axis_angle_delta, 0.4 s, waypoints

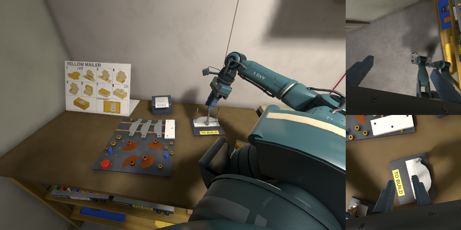R 317 -570 154, 24 23 -94, 69 -73 0, 33. L 402 421 359, 0 0 -100, 0 -100 0, 110. Base. Head -48 37. Camera 87 -65 496, 53 -59 -60, -74 -67 0

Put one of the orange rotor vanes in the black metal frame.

right position: 3.7 14.6 -0.6; rotation: -0.43 0.56 -0.71 12.0
left position: 0.0 0.0 0.0
base: 0.0 0.0 0.0
